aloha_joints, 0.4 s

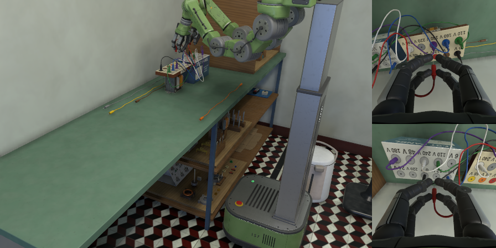R joints 7 33 45 49 124 146 20, 677 -257 250, 27 1 -96, -12 99 -2, 3, tips 18 -10 147, 18 9 147, -18 11 147, -18 -11 147. L joints -23 42 31 57 110 153 35, 648 -20 256, 26 -1 -96, 18 98 4, 4, tips 18 10 147, 18 -10 147, -18 -11 147, -18 11 147. Torso joints 691. Base. Camera -301 1691 742, 41 -80 -44, -88 -47 3
[-0.403, 0.727, 0.536, 0.998, 1.918, 2.672, 0.608, 0.03, 0.018, 0.010, 0.147, 0.018, -0.010, 0.147, -0.018, -0.011, 0.147, -0.018, 0.011, 0.147, 0.114, 0.582, 0.789, 0.853, 2.168, 2.543, 0.342, 0.02, 0.018, -0.010, 0.147, 0.018, 0.009, 0.147, -0.018, 0.011, 0.147, -0.018, -0.011, 0.147, 0.691, 0.000, 0.000, 0.000]

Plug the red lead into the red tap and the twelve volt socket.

[-0.362, 0.859, 0.261, 1.038, 2.189, 2.371, 0.846, 0.03, 0.018, 0.010, 0.147, 0.018, -0.010, 0.147, -0.018, 0.012, 0.135, -0.018, -0.010, 0.137, 0.105, 0.600, 0.652, 0.927, 2.289, 2.405, 0.479, 0.03, 0.018, -0.010, 0.147, 0.018, 0.010, 0.146, -0.018, -0.018, 0.131, -0.018, 0.018, 0.131, 0.691, 0.000, 0.000, 0.000]
